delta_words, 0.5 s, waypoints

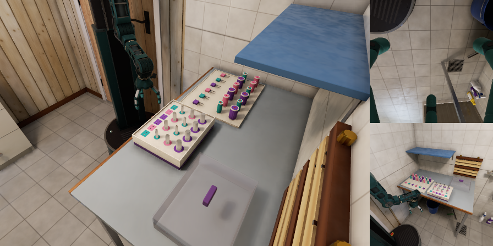R -192 693 911, 5 99 -11, 47 -12 -88, 129, tips 0 -73 153, 63 36 153, -63 36 153. Base. Camera 1468, 3 68 73, 100 -4 0

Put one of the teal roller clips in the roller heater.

R right 64 up 61 near 3 tipnear 17 cw 25 tipright 2 close 32t500512500i483490500m517490500
